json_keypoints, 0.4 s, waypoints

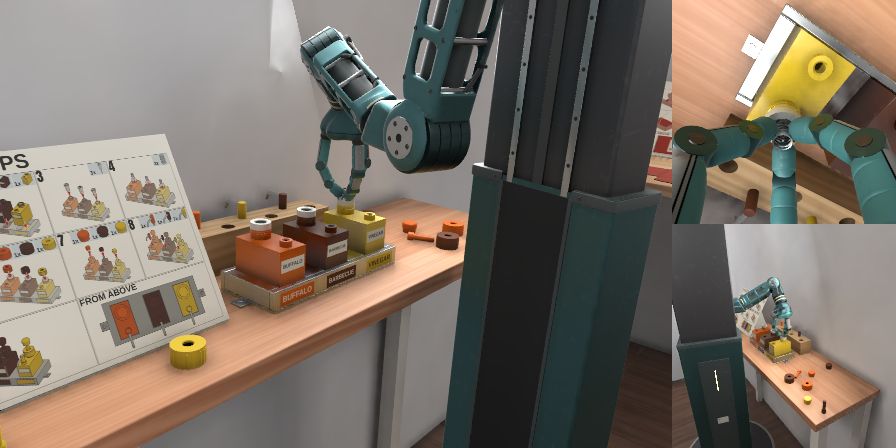R 2 -340 129, -1 -1 -100, 96 29 -1, 10, tips 0 -15 152, 12 7 152, -11 6 152. Base. Camera 625 513 397, -55 -78 -30, -82 57 4
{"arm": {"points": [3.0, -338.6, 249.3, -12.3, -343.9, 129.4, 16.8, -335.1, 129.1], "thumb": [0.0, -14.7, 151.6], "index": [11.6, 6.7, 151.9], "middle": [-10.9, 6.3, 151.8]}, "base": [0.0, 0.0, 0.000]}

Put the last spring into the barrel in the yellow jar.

{"arm": {"points": [3.0, -338.7, 248.2, -14.0, -344.5, 128.3, 18.4, -334.7, 128.0], "thumb": [0.0, -15.7, 151.6], "index": [13.0, 7.9, 151.9], "middle": [-13.3, 7.5, 151.9]}, "base": [-0.2, 0.0, 0.000]}
